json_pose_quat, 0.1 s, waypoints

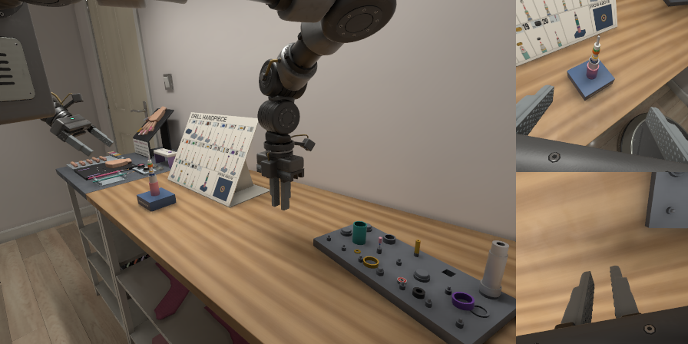R 419 -453 99, 0 0 -100, -59 -81 0, 21. L 542 129 210, 13 -72 -68, -98 -18 0, 110. Camera -221 -543 390, 93 21 -31, 20 -98 -5
{"right": {"position": [0.419, -0.453, 0.099], "rotation": [0.002, -0.950, 0.311, 0.000], "gripper": 0.021}, "left": {"position": [0.542, 0.129, 0.210], "rotation": [0.257, 0.703, -0.587, 0.310], "gripper": 0.110}}

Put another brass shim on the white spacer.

{"right": {"position": [0.391, -0.528, 0.080], "rotation": [-0.001, -0.923, 0.385, -0.001]}, "left": {"position": [0.542, 0.130, 0.211], "rotation": [0.254, 0.706, -0.584, 0.309]}}
